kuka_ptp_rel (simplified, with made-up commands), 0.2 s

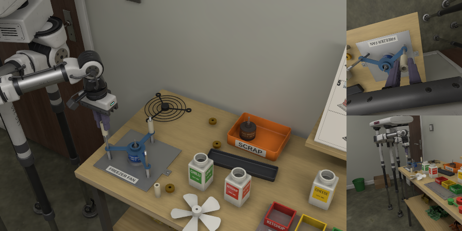R joints 112 98 -74 137 107 -95 -39, 473 -208 156, 1 0 -100, -92 40 -1, 17. Torso joints 647. Base. Camera 883 -1124 998, -15 75 -64, 99 16 -5

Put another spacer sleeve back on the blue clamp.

PTP_REL {A1 -0.03, A2 -1.44, A3 -2.76, A4 0.89, A5 -2.95, A6 0.93, A7 0.30}
GRIP(11.3)
